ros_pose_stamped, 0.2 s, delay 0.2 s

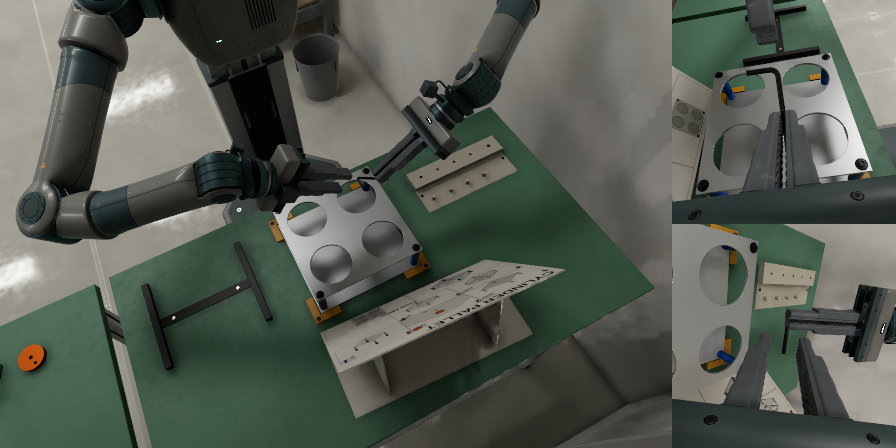R 529 25 253, 1 80 -60, 0 60 80, 29. L 523 121 200, 1 -81 -59, -100 1 -2, 5. Base. Camera 1017 -160 1013, -46 15 -87, 44 90 -7
right_pose: {position: {x: 0.5287, y: 0.0248, z: 0.2525}, orientation: {x: 0.001, y: 0.893, z: 0.450, w: 0.005}}
right_gripper: {position: 0.0288}
left_pose: {position: {x: 0.5227, y: 0.1212, z: 0.2003}, orientation: {x: 0.627, y: -0.635, z: 0.324, w: 0.315}}
left_gripper: {position: 0.0047}
base: {forward: 0.0000, left: 0.0000, turn_left: 0.000}

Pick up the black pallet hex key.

right_pose: {position: {x: 0.5411, y: 0.0251, z: 0.2461}, orientation: {x: 0.004, y: 0.893, z: 0.450, w: -0.001}}
left_pose: {position: {x: 0.5346, y: 0.1208, z: 0.1941}, orientation: {x: 0.628, y: -0.634, z: 0.320, w: 0.320}}
left_gripper: {position: 0.0000}
base: {forward: 0.0028, left: -0.0001, turn_left: 0.000}
